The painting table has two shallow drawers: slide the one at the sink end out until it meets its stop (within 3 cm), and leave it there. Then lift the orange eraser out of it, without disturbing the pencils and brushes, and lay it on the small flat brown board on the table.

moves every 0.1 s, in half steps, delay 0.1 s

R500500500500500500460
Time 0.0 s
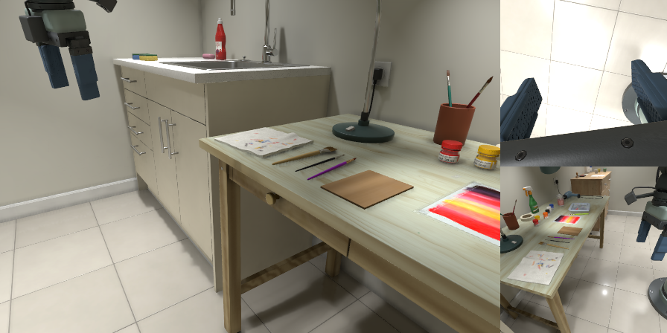C522 R420522387498599515581511442094e416470355

R516512502503504497460
R541530505508508488460
R563546507512512480460
R577556510515514477464
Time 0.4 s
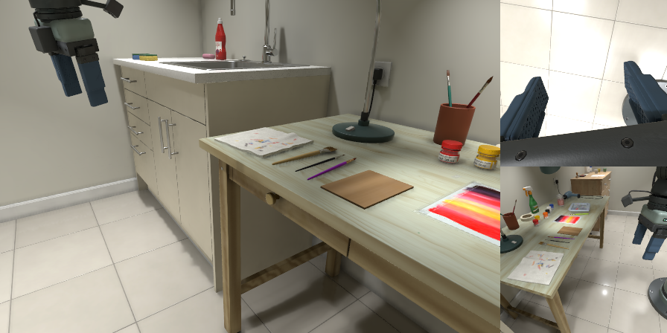C522 R428527388506598520578508438071e419476353

R586562511516516476500
R588562510517518474500
R591562511517518472500
R589562512517516474500
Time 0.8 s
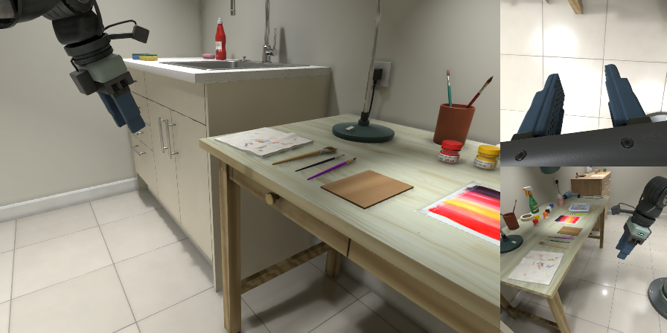C522 R448541391528591530571502429044e424491350

R588560510517516474500
R587560508517518474500
R587560508517518474500
R588560510517518474500
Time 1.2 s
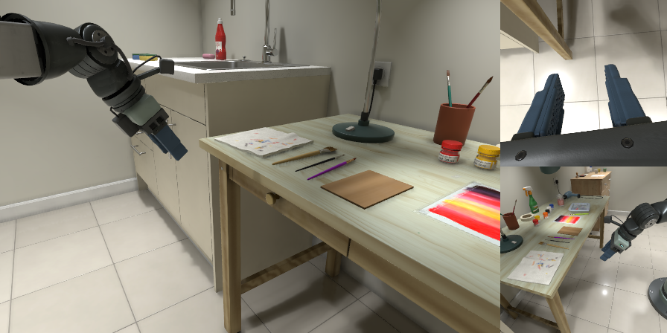C522 R467555393548580536561499421044e431508349

R588560510517518474500
R585558509517516474500
R585556507516516474500
R580554507516516476500
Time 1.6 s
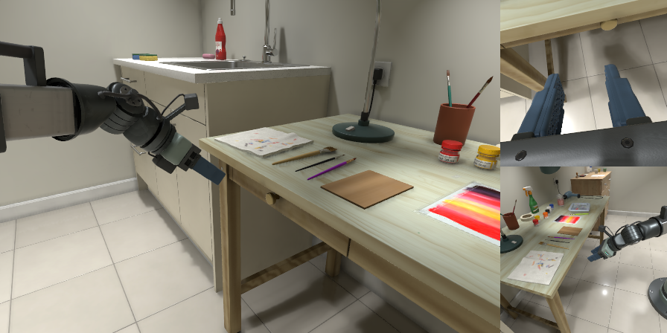C522 R486568395567563538551498414044e438527350

R567546506513514480500
R549534504509510484500
R529520503506506489500
R511508500
